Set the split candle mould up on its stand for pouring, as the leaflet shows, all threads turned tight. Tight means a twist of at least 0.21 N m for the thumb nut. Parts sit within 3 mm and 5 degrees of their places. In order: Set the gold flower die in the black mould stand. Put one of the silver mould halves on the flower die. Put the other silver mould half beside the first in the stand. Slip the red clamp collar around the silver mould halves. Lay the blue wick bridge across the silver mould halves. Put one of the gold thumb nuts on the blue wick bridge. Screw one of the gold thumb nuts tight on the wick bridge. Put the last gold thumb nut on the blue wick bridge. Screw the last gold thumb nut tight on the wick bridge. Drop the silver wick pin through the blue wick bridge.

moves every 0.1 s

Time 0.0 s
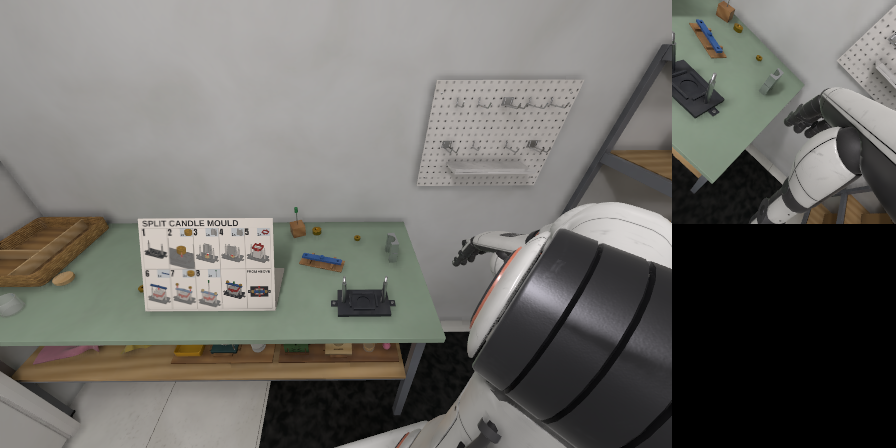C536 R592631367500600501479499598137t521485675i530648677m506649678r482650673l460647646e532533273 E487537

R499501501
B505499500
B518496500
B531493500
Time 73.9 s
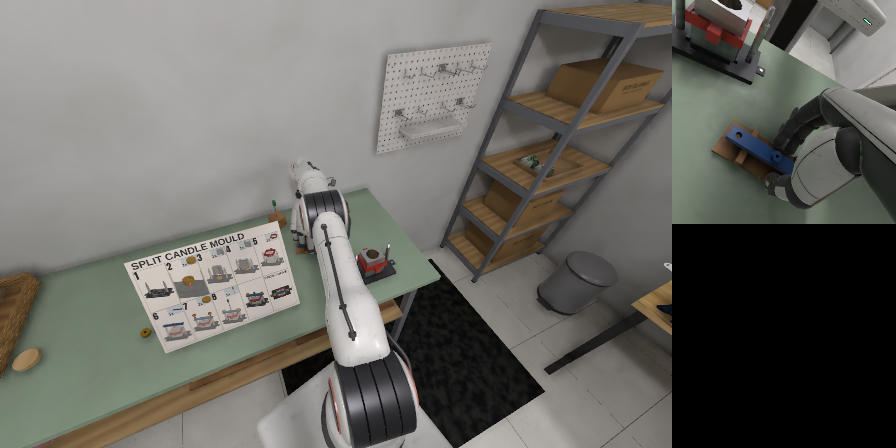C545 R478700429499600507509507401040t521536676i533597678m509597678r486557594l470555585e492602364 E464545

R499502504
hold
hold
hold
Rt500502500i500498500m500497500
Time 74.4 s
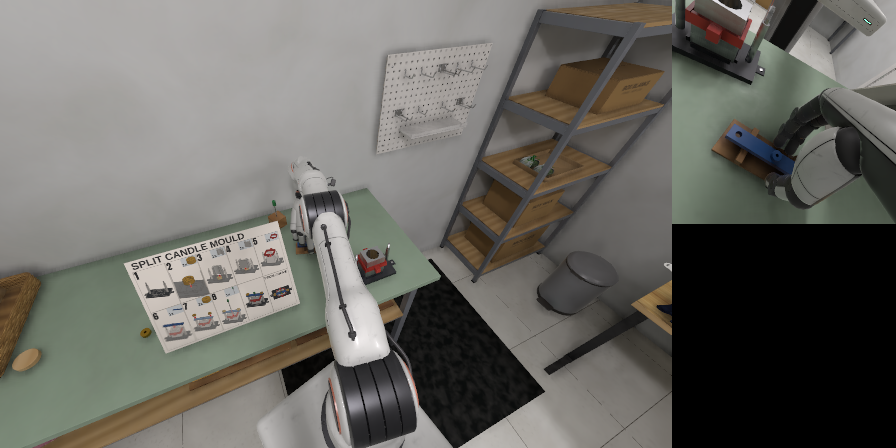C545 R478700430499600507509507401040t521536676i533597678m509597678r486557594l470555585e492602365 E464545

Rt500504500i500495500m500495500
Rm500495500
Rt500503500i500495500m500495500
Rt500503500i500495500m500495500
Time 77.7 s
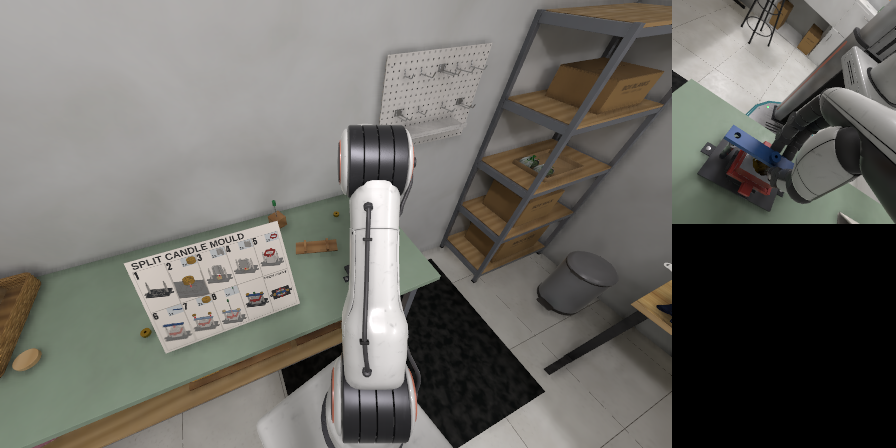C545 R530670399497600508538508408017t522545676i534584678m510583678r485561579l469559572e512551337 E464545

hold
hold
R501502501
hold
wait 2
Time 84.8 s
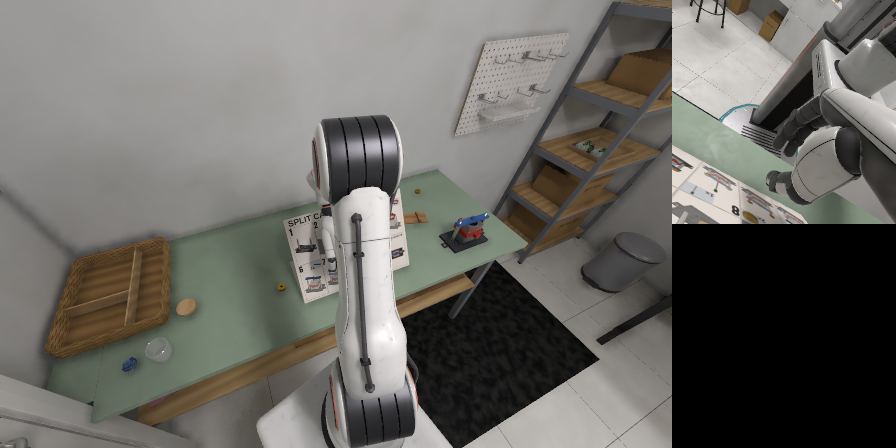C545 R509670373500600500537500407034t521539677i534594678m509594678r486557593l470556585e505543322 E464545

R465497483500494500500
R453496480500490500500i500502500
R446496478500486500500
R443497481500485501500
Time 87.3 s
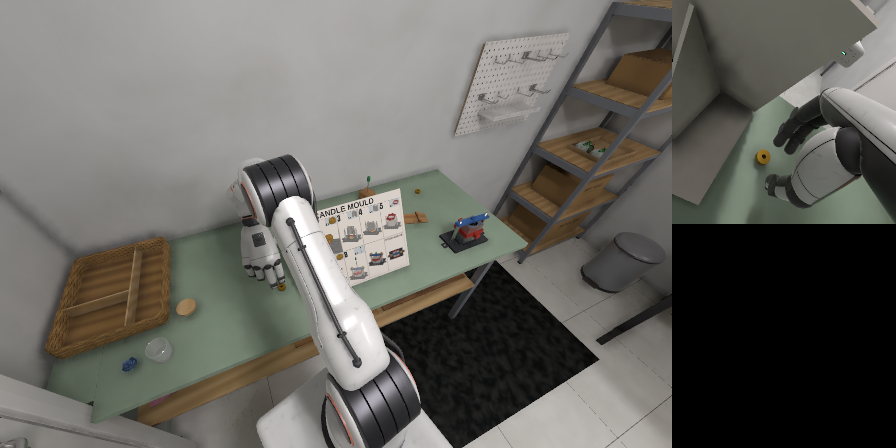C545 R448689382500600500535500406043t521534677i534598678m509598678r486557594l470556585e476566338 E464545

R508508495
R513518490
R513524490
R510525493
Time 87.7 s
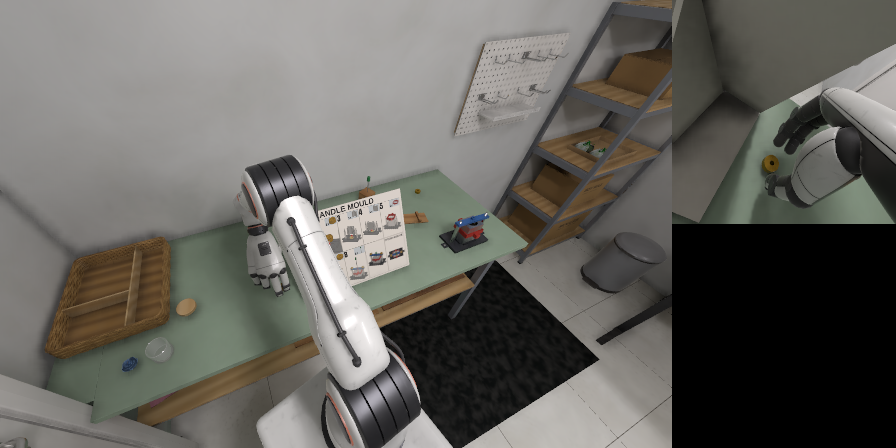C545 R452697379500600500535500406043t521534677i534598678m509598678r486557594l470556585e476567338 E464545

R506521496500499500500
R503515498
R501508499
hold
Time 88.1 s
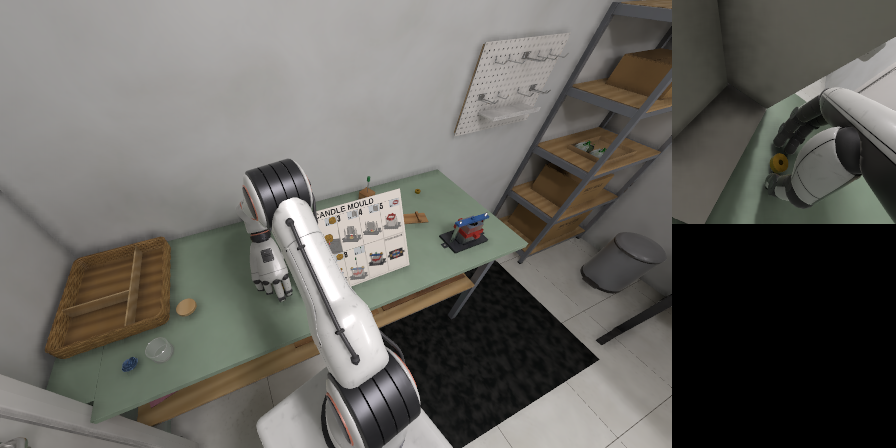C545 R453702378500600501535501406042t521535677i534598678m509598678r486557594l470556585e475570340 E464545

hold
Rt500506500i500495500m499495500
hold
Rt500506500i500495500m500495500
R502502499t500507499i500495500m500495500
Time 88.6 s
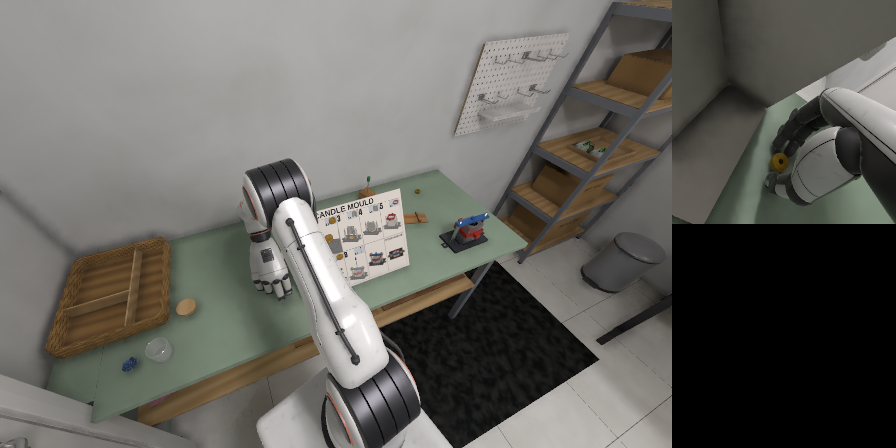C545 R453702378500600501535501406035t521538677i534593678m509593678r486557594l470556585e475570340 E464545

Rt500507499i500495500m500495500
Ri500495500m500495500
Rt500505500i500494500m500495500
R502502500499500500500t500504500i500494500m500495500
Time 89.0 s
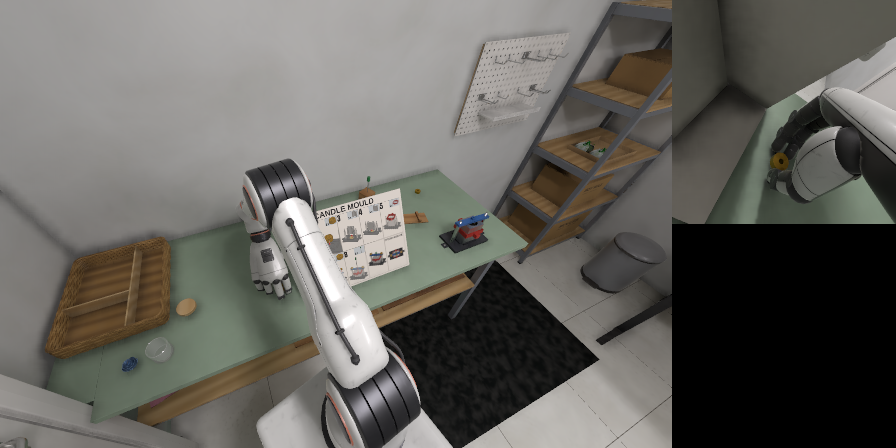C545 R453702378500600501535500406024t521543677i534588678m509587678r486557594l470556585e475570340 E464545

Rt500505500i500494500m500499500
R502502499t500499500i500494500
Rt500502499i500499499m500498499
Rt501509498i499497499m500494498r500500499l501500499
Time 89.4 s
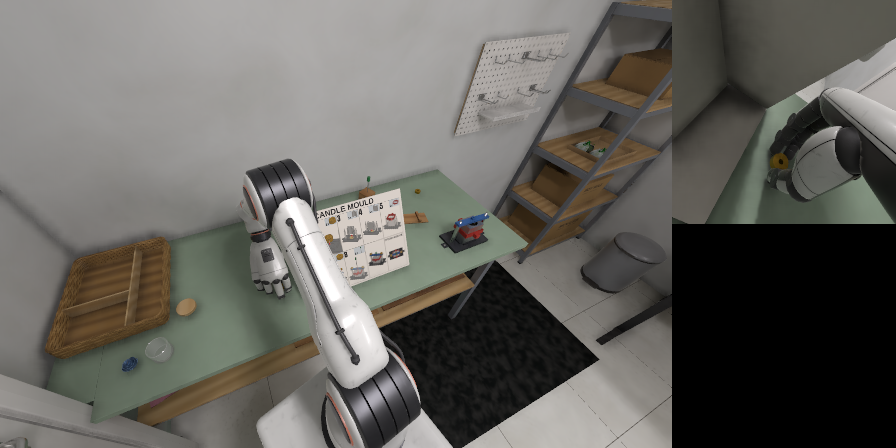C545 R453702378500600500535500406021t521543677i534583679m509587678r486557594l470556585e475570340 E464545

Rt502517496i498495498m500492497r500500496l501500496
Rt502521494i498491497m499490496
R501495499r500500496l501501496
R500484499t502520494m499490496r500500496l501501496
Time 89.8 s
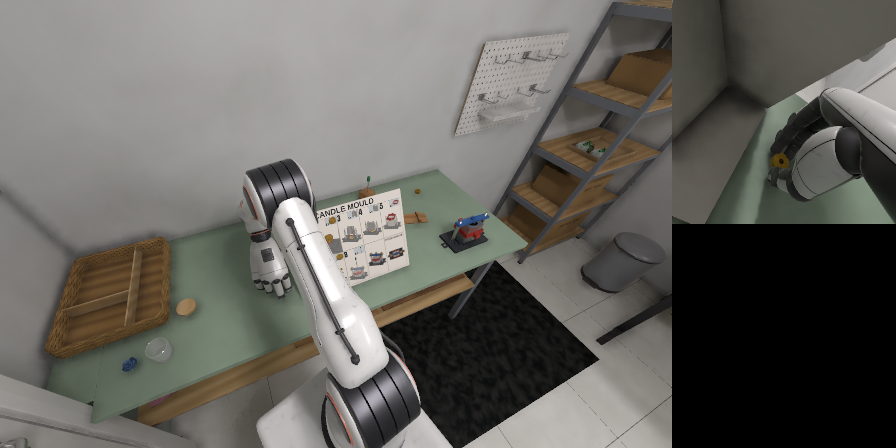C545 R453702378500600500535500406017t521546676i534583678m508586678r486557589l470556581e475570340 E464545

R494468501500498500500i498491497r500500496
R485456502500494500500t501513496i499494498m500492497r500501496l500501497
R490452494500484500500t501514496i499493498r500501496l500501497
R510455478499470500500t502517495m500491496r500501496l500501497
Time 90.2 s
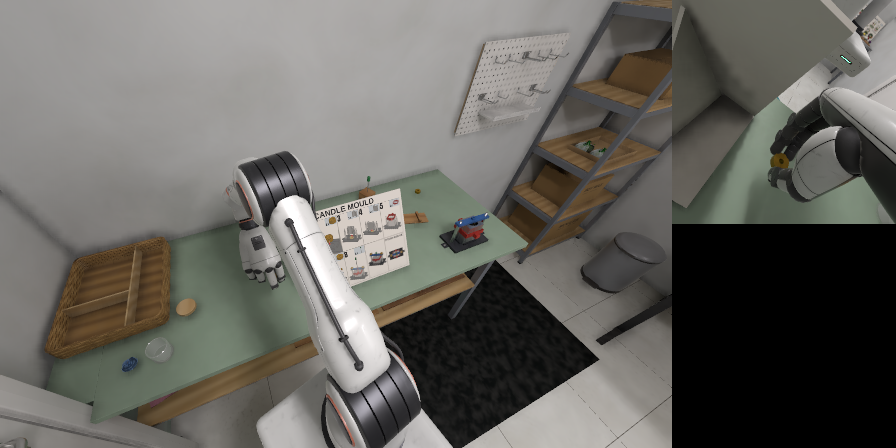C545 R449685377499600500546501411018t521545676i534583678m508586678r486558584l470558576e476562333 E464545

R530461467499464499500t502519495i498492497m500490496r500501496l500501497
R542465466500468499500t502520494i498491497r499501497l500501497
R551473477500481498500r499502498
R559483491499499498500l500501499
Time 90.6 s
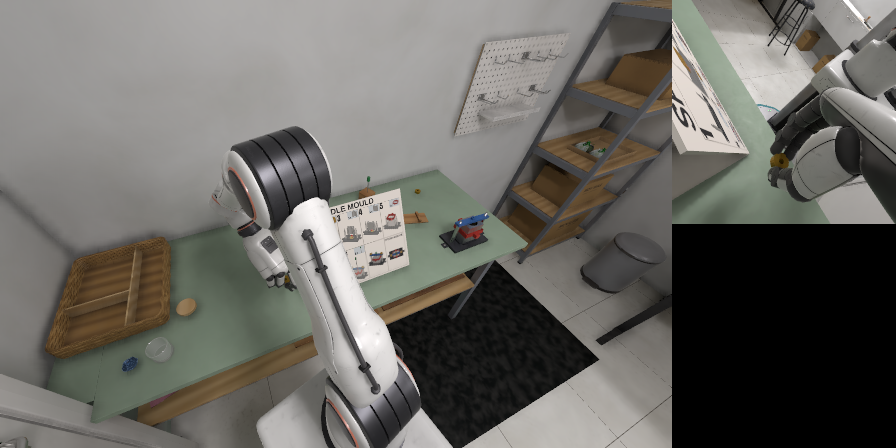C545 R465670365498600501580502440017t521546676i534582678m509586678r486559580l469559573e485543314 E464545

R562493505498516498500
R563499514498528498500r500502499
R563502518499531498500
R563503519499527498500
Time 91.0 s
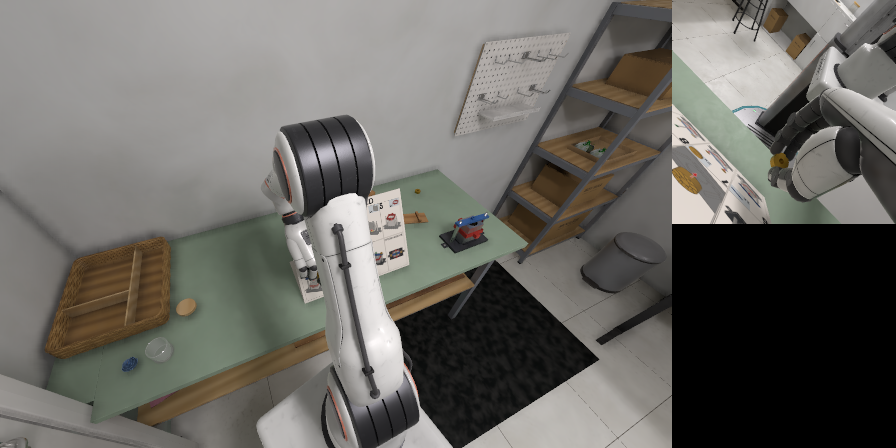C545 R491669369499600500555501416017t521546676i534582678m509586678r486561580l469560572e498541317 E464545

R558502516500520499500
R550502512500512499500
R537501507500506499500
R526500505
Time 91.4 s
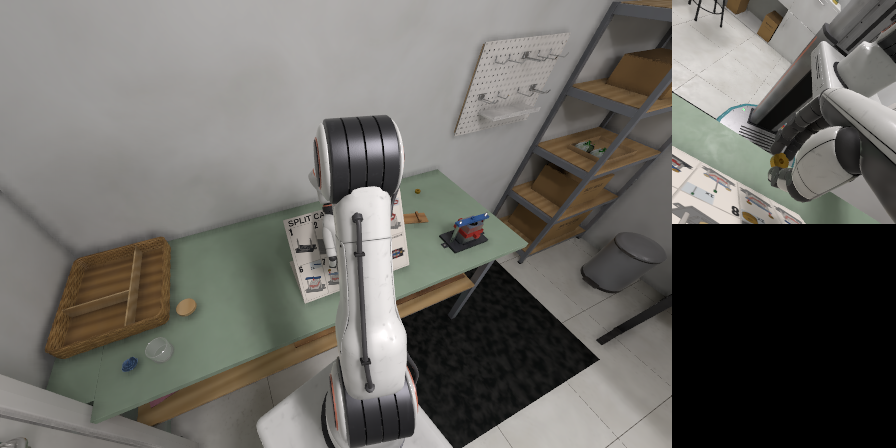C545 R512670374498600499536500407017t521546676i534582678m509586678r486561579l469560572e507543323 E464545

R516499503
R507500501
hold
R501500500500500499500
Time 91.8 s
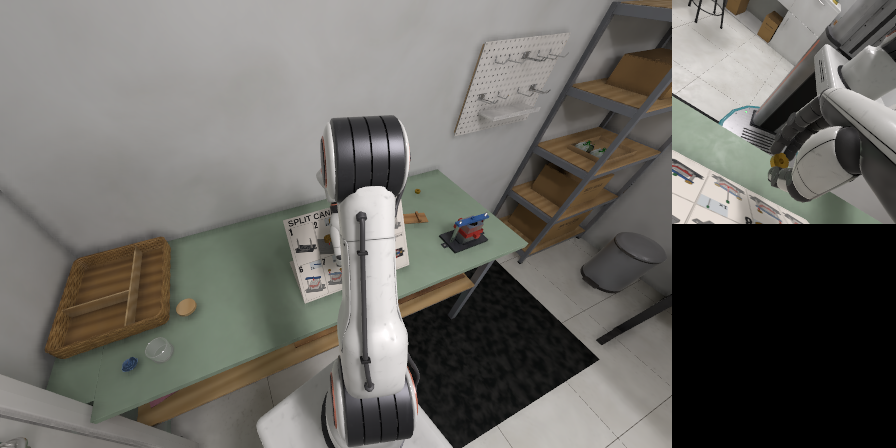C545 R516670375499600499535500407017t521546676i534582678m509586678r486561579l469560572e508543323 E464545

hold
hold
B499498500
B498491500
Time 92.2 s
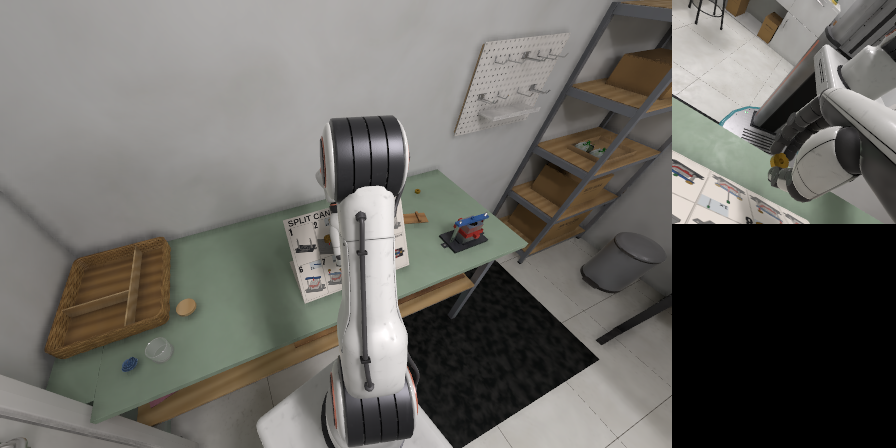C545 R516670375500600499535499406017t521546676i534582678m509586678r486561579l469560572e508543323 E464545

B495480500
B493470501
B491461501
B489454500
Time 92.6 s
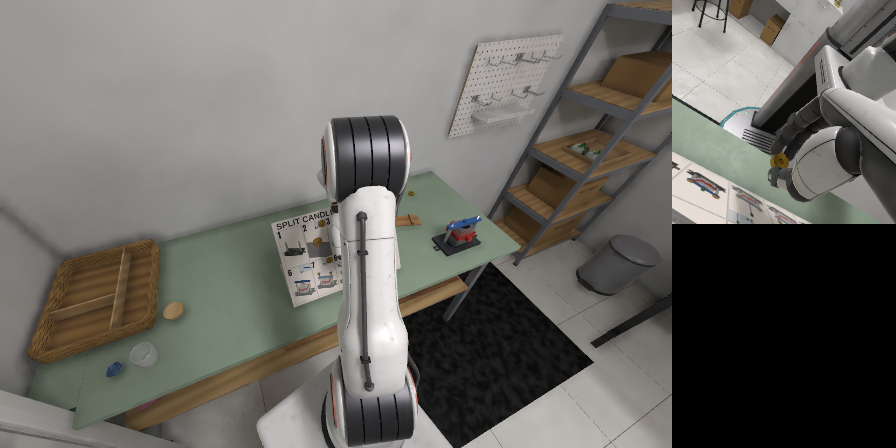C545 R518670375500600499535499406017t521546676i534582678m509586678r486561579l469560572e510543323 E464545

B487447500
B486443500
B483437498
B483436499
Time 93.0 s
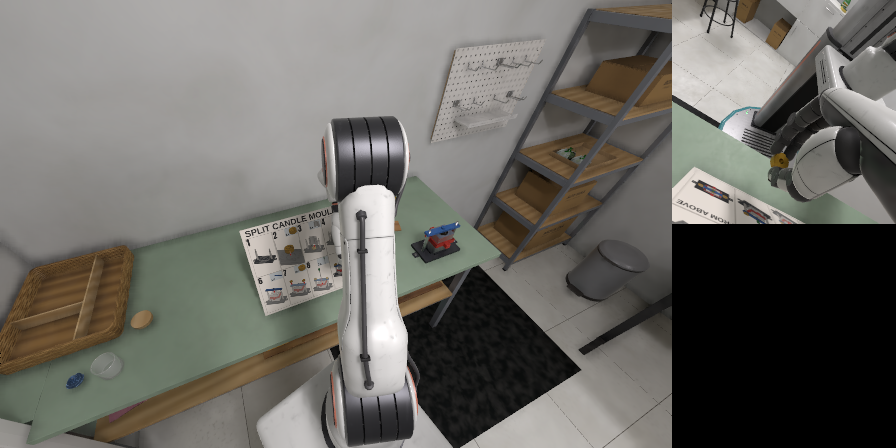C545 R518669378500600500535500406017t521546676i534582678m509586678r486561579l469560572e510544328 E464545

B483436500
B484438501
B484441501
B485445500
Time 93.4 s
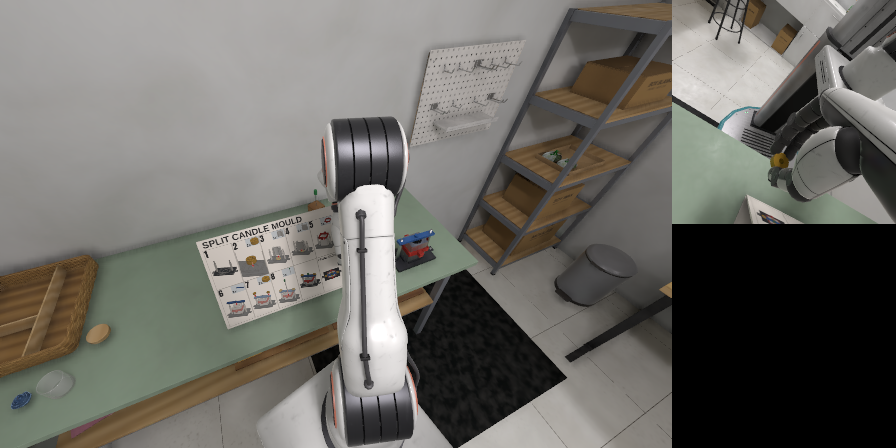C545 R517670378500600499535500406017t521546676i534582678m509586678r486561579l469560572e509544328 E464545

B487451500
B489458500
B491466500
B494475500
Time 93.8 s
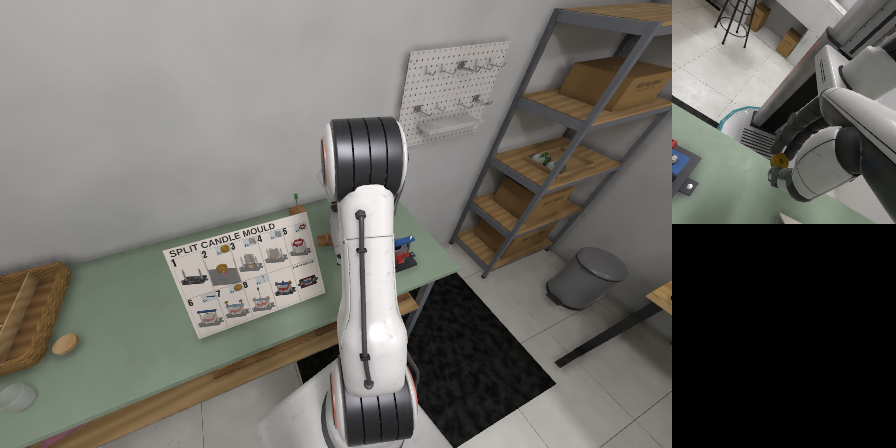C545 R517670378500600499535500406017t521546676i534582678m509586678r486561579l469560572e508544328 E464545

B496486500
hold
hold
hold
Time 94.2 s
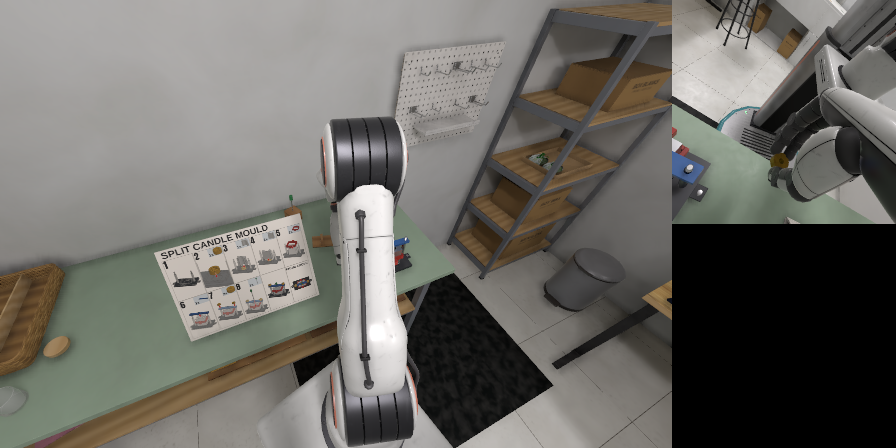C545 R516669378500600500535500406017t521546676i534582678m509586678r486561579l469560572e508544328 E464545

hold
hold
hold
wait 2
R500500502
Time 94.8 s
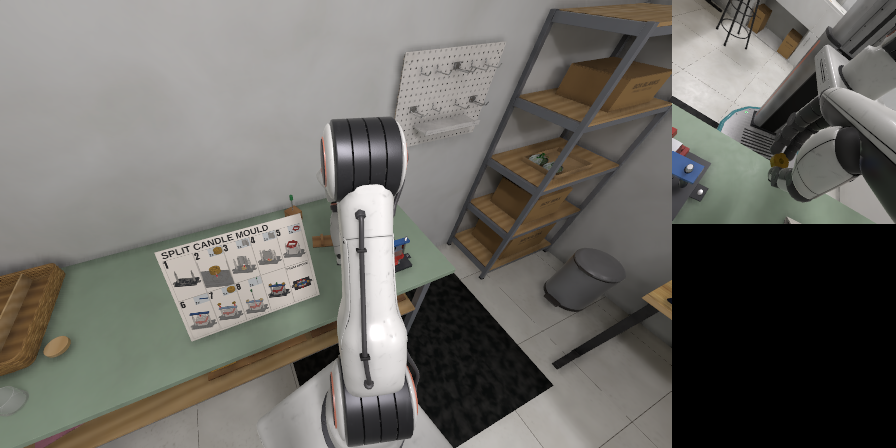C545 R517670378500600500535500406017t521546676i534582678m509586678r486561579l469560572e508544328 E464545

R500499502
hold
hold
hold
R507500511500493500500
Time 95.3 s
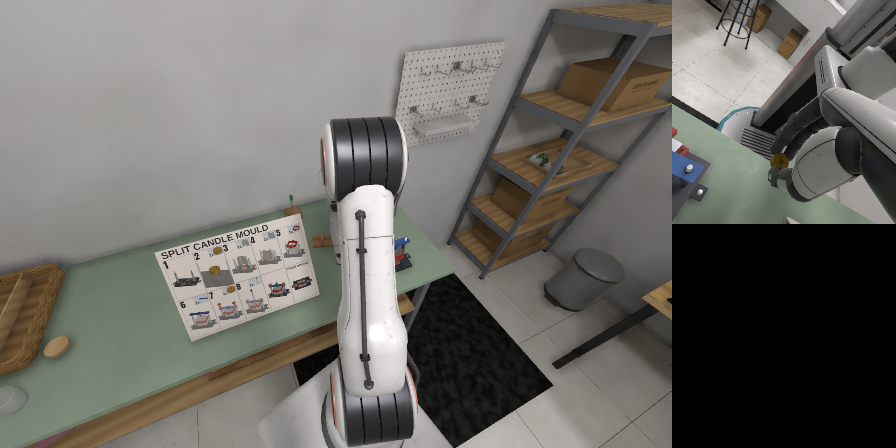C545 R517669378500600500535500406017t521546676i534582678m509586678r486561579l469560572e508544328 E464545

R515497522500484500500
R523495534500477500500
R529494542500472499500
R530497541500474499500
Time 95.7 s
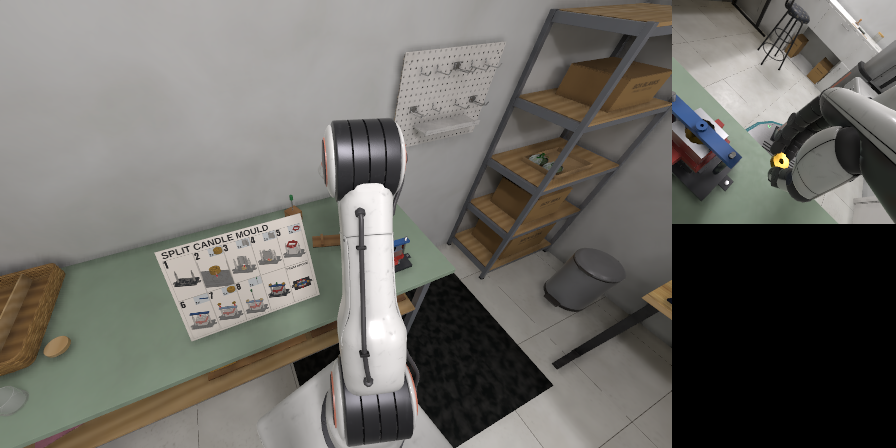C545 R526666391500600499563500423017t521546676i534582678m509586678r486561579l469560572e509546331 E464545

R526501535500479499500
R520506524501487499500
R513508515501494499500
R506506507
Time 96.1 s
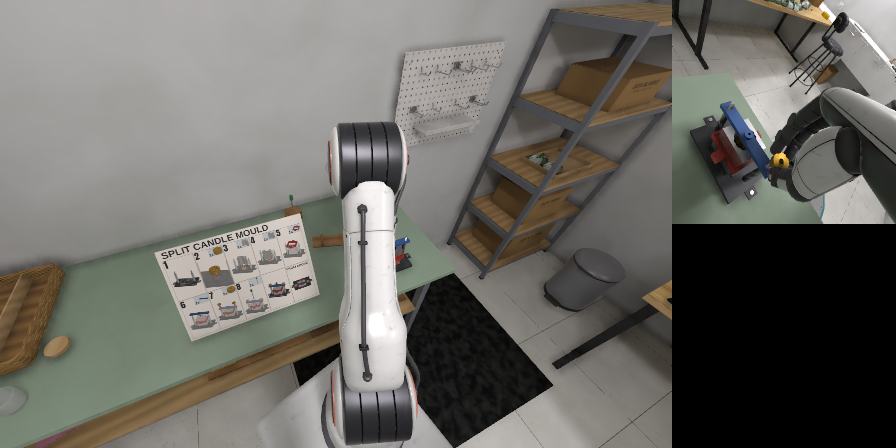C545 R535668401500600499578500438017t521546676i534582678m509586678r486561579l469560572e510549334 E464545

hold
R500501502501500499500
R500502502501500499500
hold
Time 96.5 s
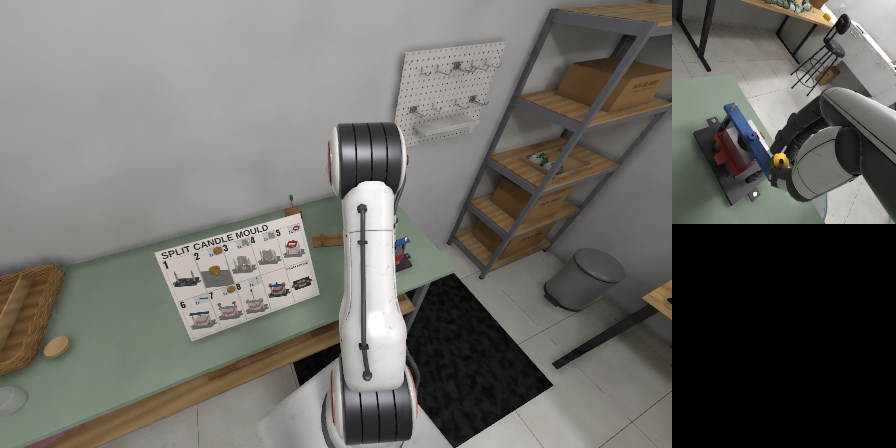C545 R536668402501600500579499438017t521546676i534582678m509586678r486561579l469560572e510549334 E464545

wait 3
R500502502
R499503503
hold
hold
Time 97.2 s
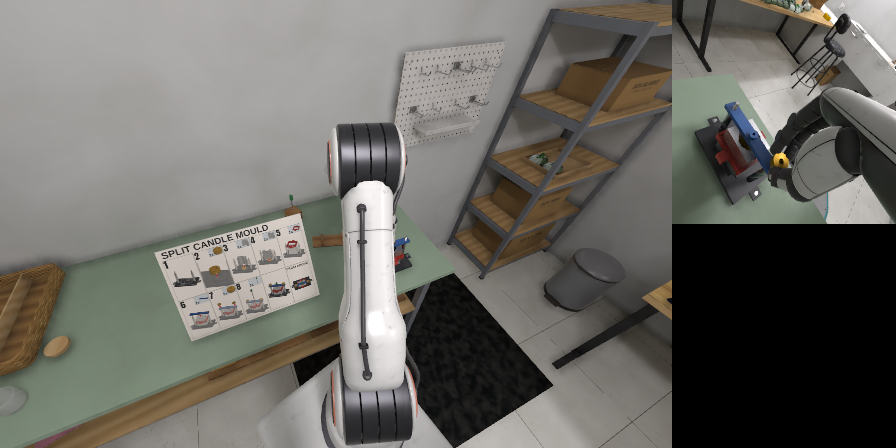C545 R535669402501600500579499438017t521546676i534582678m509586678r486561579l469560572e510549335 E464545

hold
R501503501501500501500
R501505499501500502500
R500506498
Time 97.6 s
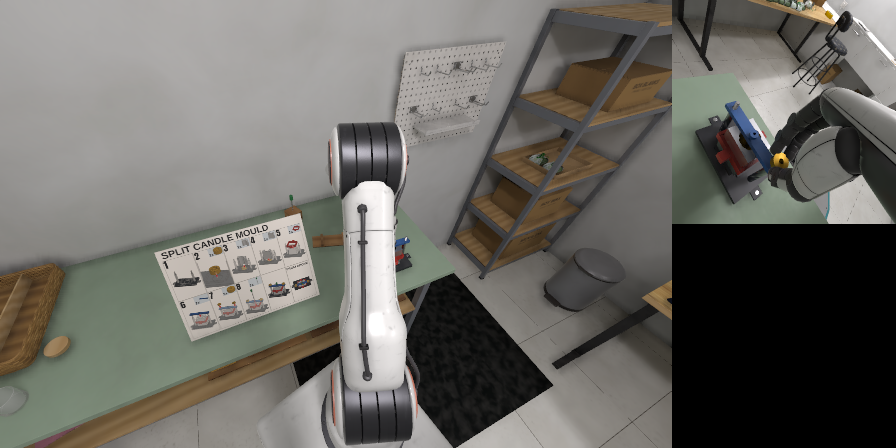C545 R536669401500600501579501438017t521546676i534582678m509586678r486561579l469560572e511549334 E464545

R500506499
R500507501500499500500
R500507502
R500505502t501516495i499493497
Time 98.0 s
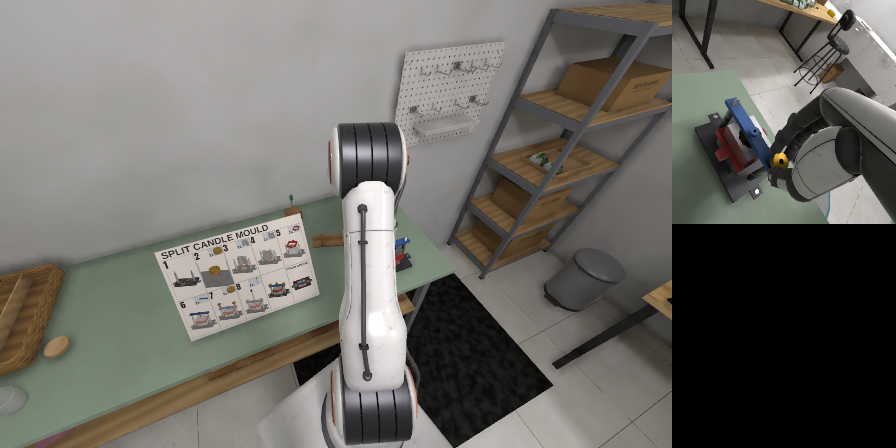C545 R535672401499600501579501439017t521546676i534582678m509586678r486561579l469560572e511549335 E464545

Rt501513497i499494498m500492497
hold
hold
R500506502t501514496
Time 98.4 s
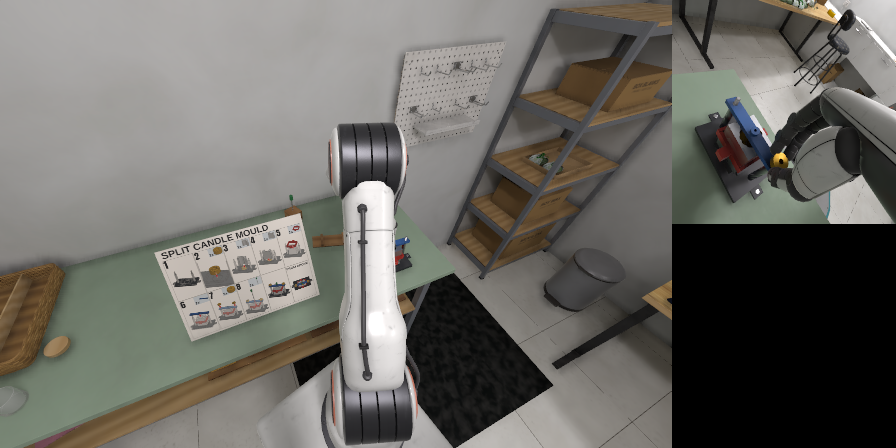C545 R535672401499600501579501439018t521545677i534582678m509586678r486561579l469560572e510549335 E464545

R500509502500503500500
R501507502500518500500
R501503501500534501500t502515496m499491497
R502504501500541501500t502517495i498494498m499490496
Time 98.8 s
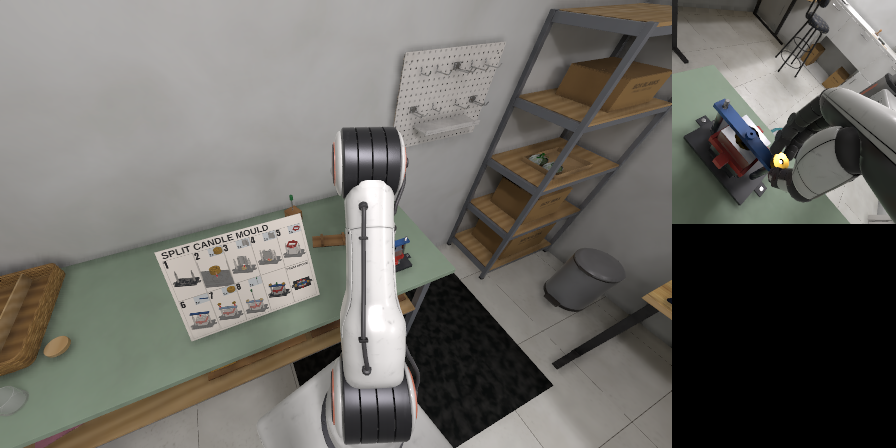C545 R535673401500600502560502420018t520545677i534582678m509586678r486561579l469560572e513553340 E464545

R502504501499542501500t503519495i498493498
R502503501499542502500t503520494i498492497m499489495
R502503501500539502500
R501503501500524501500
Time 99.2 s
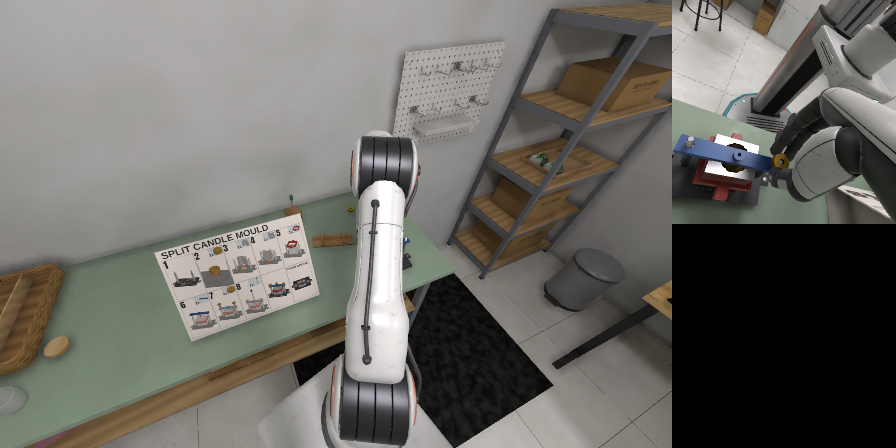C545 R536673401500600502503502400017t520545677i533581678m508585678r486561579l469560572e520560346 E464545

R501503501500509501500
hold
hold
Rt503515496i499495498m500492497
Rt501505499i500498499m500497499
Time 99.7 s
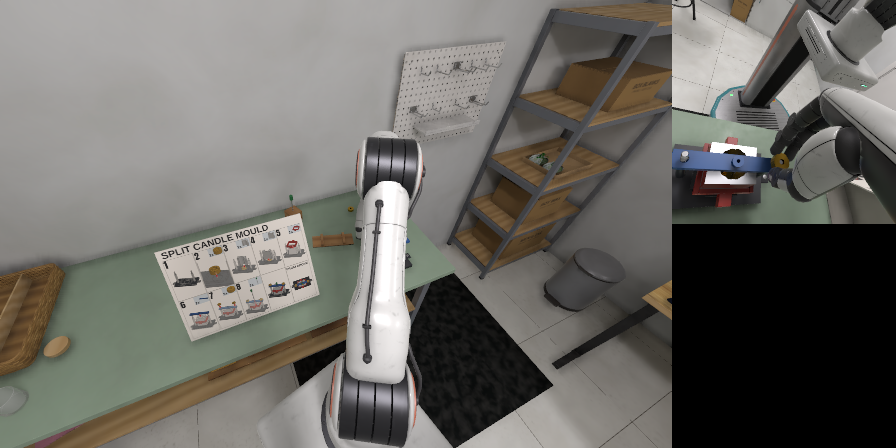C545 R535673401499600502495502400017t520545677i533582677m508585678r486561579l469560572e521560346 E464545

Rt500499500i500501500m500501500
Rt500499500i500501500m500501500
R500503501t500498500i500502500m500502500
R500503500t500498500i500503500m500502500
R500502500t500495500i500508500m500506500r500499502l500499502
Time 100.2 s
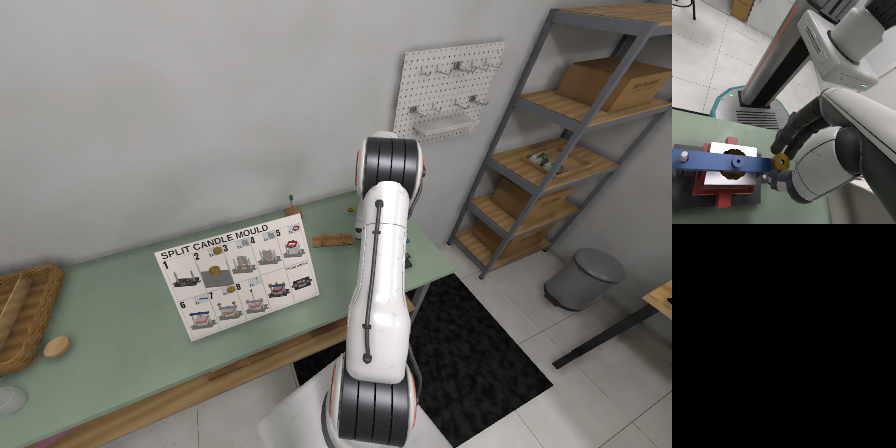C545 R535674400499600502495502400023t520542677i534584677m508588678r486561579l469560572e521560346 E464545

Rt501493500i500510501m500507500l500500504
Ri500509501r500497508l500498505
Rt502499500r500498506l501497508
R500501501i500502500r500499504
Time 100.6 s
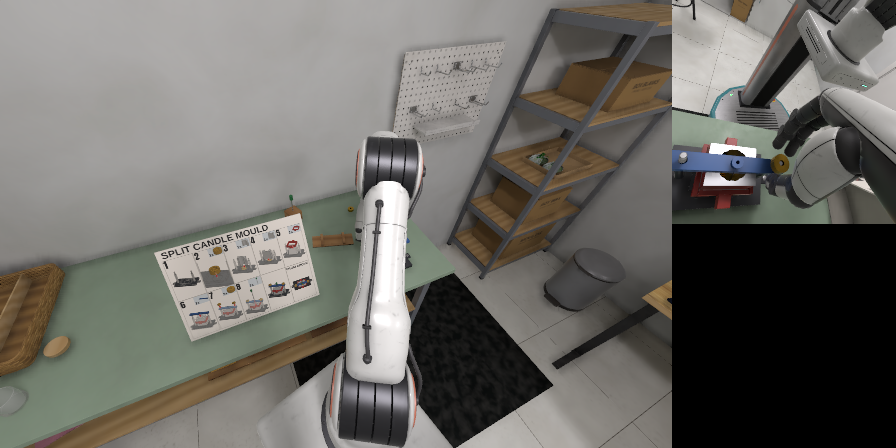C545 R535674400499600502495502400038t521536677i534594678m508595678r486558586l469557578e521560346 E464545

R499501497m501501500r500498505l500500504
R499501493t500501500l501500503
R505501491r500498504
R511502489t500504499r500500503
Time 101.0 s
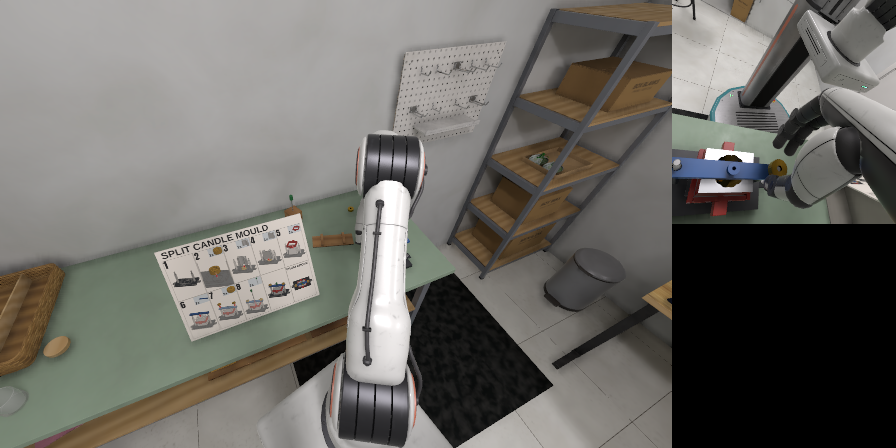C545 R536673397499600502495502400043t520531678i534595678m509595678r486556591l470556583e522558343 E464545

R509503483t501508499r500501502l501499501
R502502478t502512498r500501502
R492502480t499515498
R483502487t494515497
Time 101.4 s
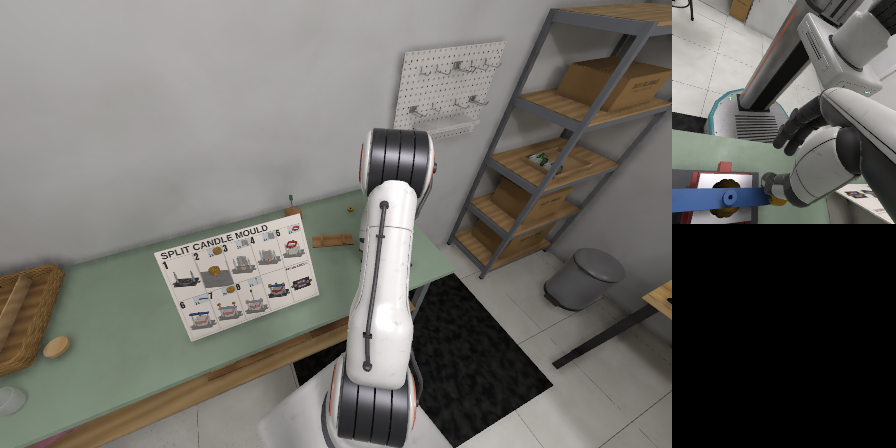C545 R537674389499600503494503400038t528537677i534595678m509595678r486557594l470555585e522553339 E464545

R480502500t492509498
R483502511t496501500
R491502519t500496501
R499502523t501494501
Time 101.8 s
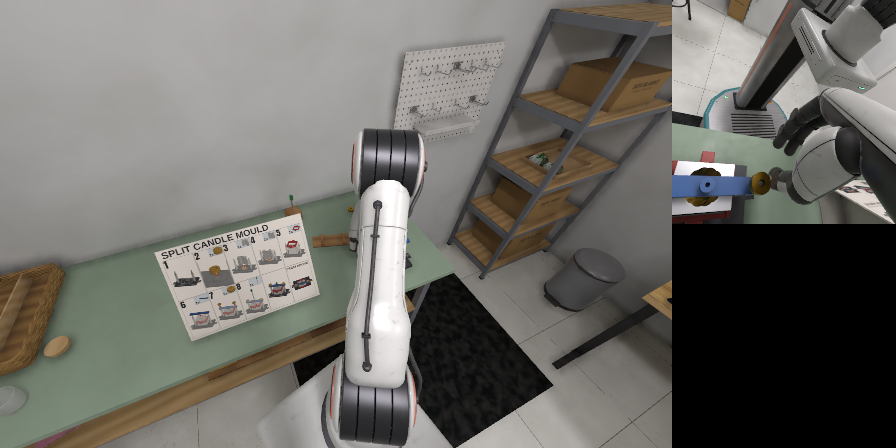C545 R530674392499600502494502400028t520546675i534595678m509596678r486557594l470555585e519554341 E464545

R509502521t502490502
R517502516t504489502
R522502505t508490502
R520502493t510497501
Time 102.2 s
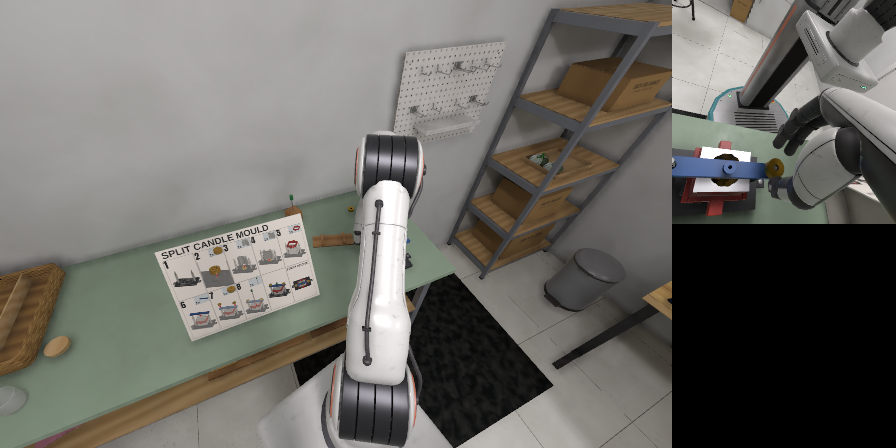C545 R535674397499600502495501400043t517531677i534595678m509596678r486557594l470555585e521558344 E464545

R512502483t509503500
R503502479t505508499
R492501481t501511499
R484501487t497512499
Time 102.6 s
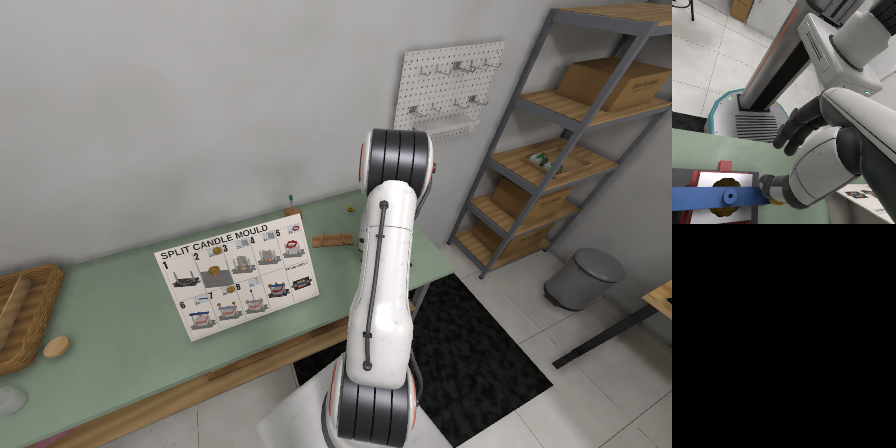C545 R537674389499600502494502400042t531532677i534595678m509596678r486557594l470555585e522553339 E464545

R481502499t494509499
R482502511t492504499
R490502520t491499500
R498502524t492494501
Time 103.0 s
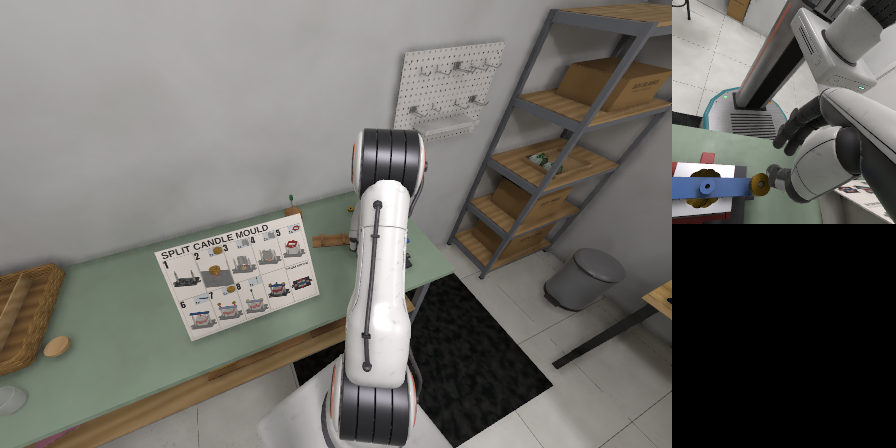C545 R530674392500600502494502400025t523549674i534595678m509596678r486557594l470555585e519554341 E464545

R509502522t495490502
R517502516t500487503
R521502505t505488502
R520502493t509493502
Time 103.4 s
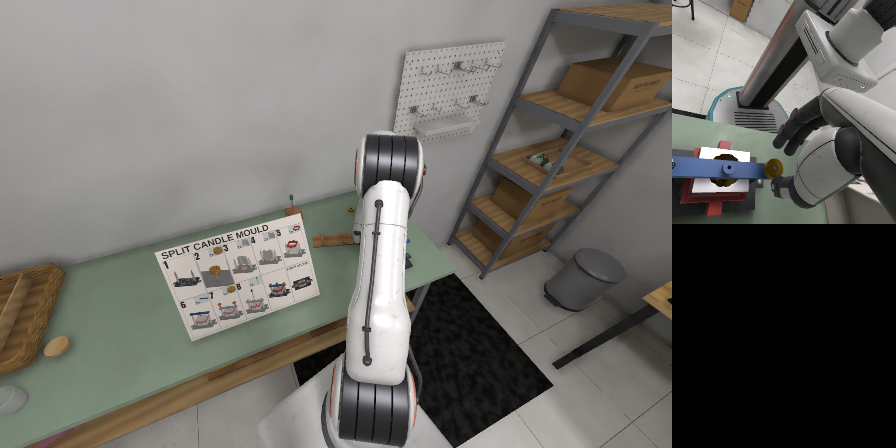C545 R535674397499600502495501400041t512533677i534595678m509596678r486557594l470555585e521558344 E464545

R513502483t511500500
R504502478t511508500
R493502480t506515498
R484502486t500519498
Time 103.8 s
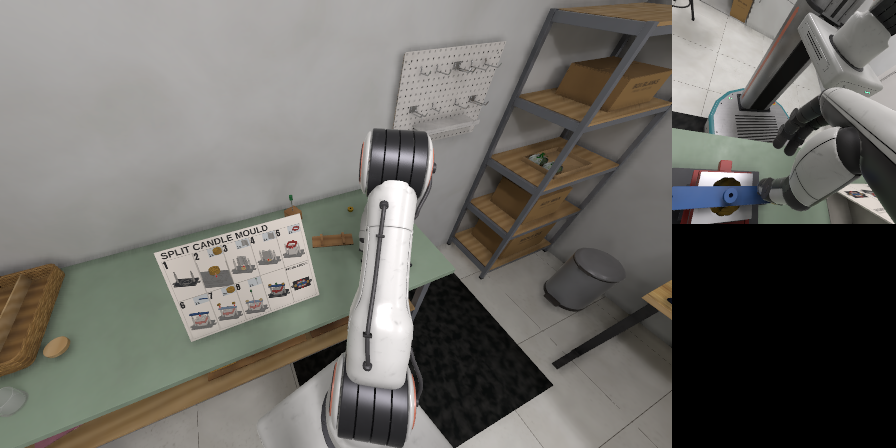C545 R537674389499600503494503400046t529529678i534595678m509596678r486557594l470555585e522553339 E464545

R480502499t495515498
R481502510t493509499
R490502520t493502499
R499502524t493497500
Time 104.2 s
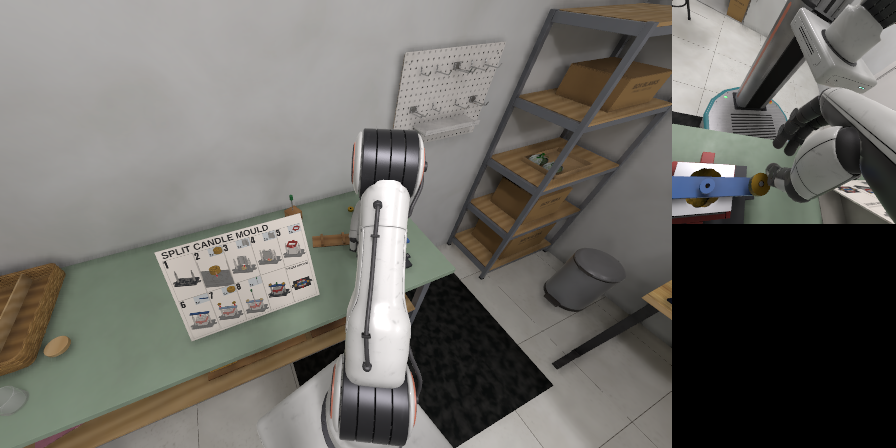C545 R530674392500600502494502400024t525550674i534595678m509596678r486557594l470555585e519555341 E464545

R509502521t494490502
R516502517t498485504
R515502516t503483504
R510502514t508485504
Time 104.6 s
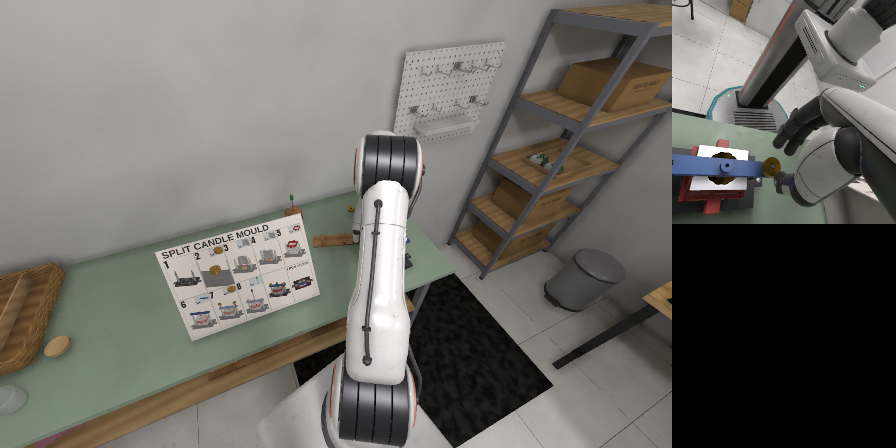C545 R534674399499600502495502400035t513539676i534595678m509596678r486557594l470555585e521559345 E464545

R504502508t510493502
Rt504500500
Rt502503499
Rt500504499
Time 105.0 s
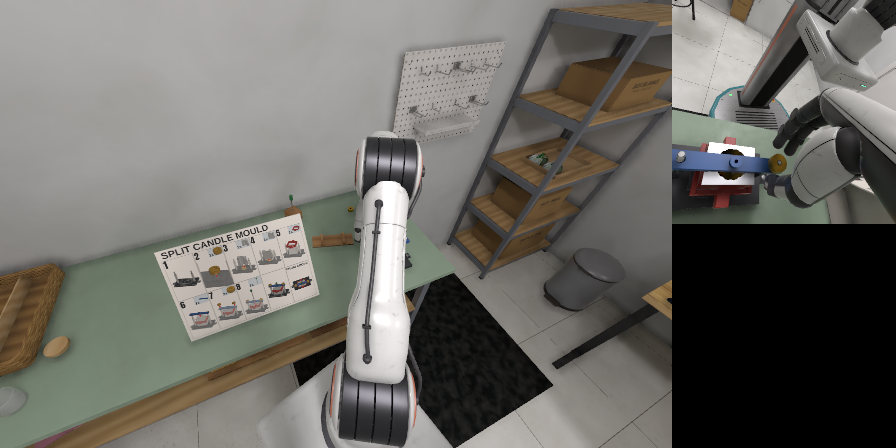C545 R535674400499600502495502400038t522536677i534595678m509596678r486557594l470555585e521560346 E464545

R500502501
R500502497
R501502493t500501500
R507502491
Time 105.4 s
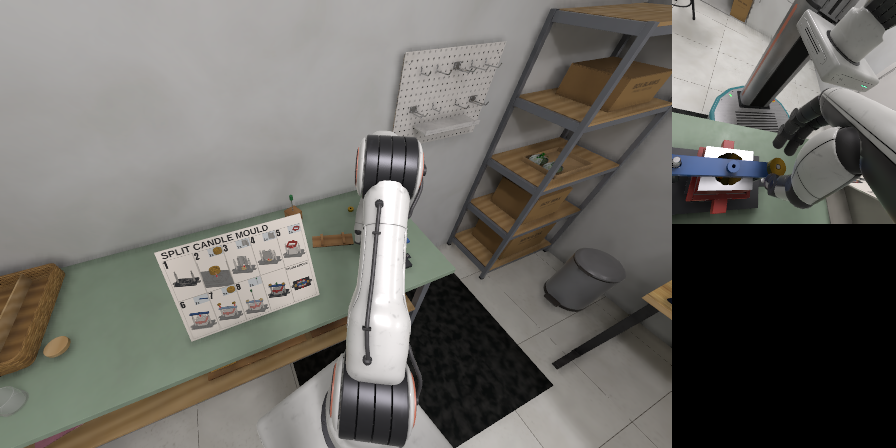C545 R535674398499600502495502400041t521533677i534595678m509596678r486557594l470555585e521559344 E464545

R513502488
R510503482t501507499
R502503478t501511499
R491502481t498514498
